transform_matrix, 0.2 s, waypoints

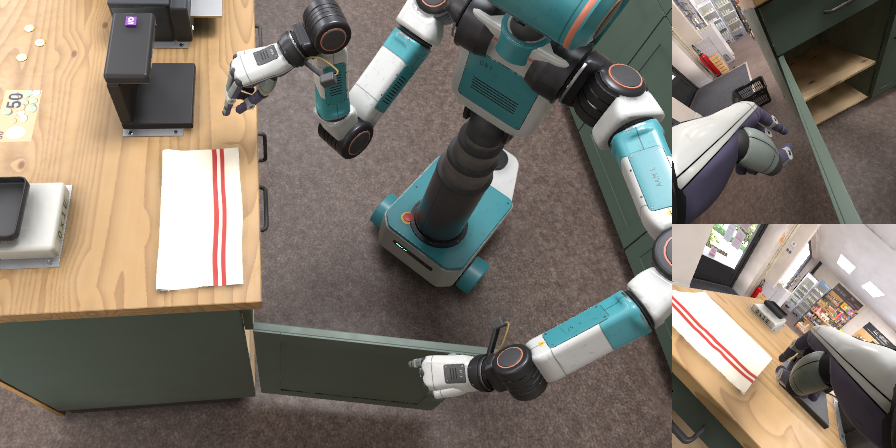R 535 -322 967, 30 -17 -94, 81 -48 34, 0, tips 18 53 117, 21 78 123, 6 35 99, -9 29 92, -21 31 87. L 591 243 687, -21 -16 -96, -70 71 4, 0, tips 18 -50 118, 21 -86 123, 5 -29 74, -8 -26 70, -17 -29 63. Camera 1000 207 1769, -43 -26 -87, -64 76 9
right matrix: 0.506 0.810 0.297 0.535 0.863 -0.476 -0.170 -0.322 0.004 0.342 -0.940 0.967; gripper: 0.000; thumb: 0.018 0.053 0.117; index: 0.021 0.078 0.123; middle: 0.006 0.035 0.099; ring: -0.009 0.029 0.092; little: -0.021 0.031 0.087
left matrix: -0.680 -0.702 -0.213 0.591 -0.686 0.711 -0.156 0.243 0.261 0.040 -0.965 0.687; gripper: 0.000; thumb: 0.018 -0.050 0.118; index: 0.021 -0.086 0.123; middle: 0.005 -0.029 0.074; ring: -0.008 -0.026 0.070; little: -0.017 -0.029 0.063

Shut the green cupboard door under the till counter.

right matrix: 0.505 0.811 0.297 0.536 0.863 -0.475 -0.169 -0.321 0.004 0.342 -0.940 0.966; thumb: 0.014 0.058 0.114; index: 0.021 0.077 0.123; middle: 0.006 0.032 0.096; little: -0.022 0.031 0.087
left matrix: -0.679 -0.702 -0.215 0.575 -0.683 0.711 -0.163 0.233 0.267 0.036 -0.963 0.642; thumb: 0.018 -0.051 0.117; index: 0.021 -0.086 0.124; ring: -0.008 -0.026 0.069; little: -0.017 -0.029 0.065
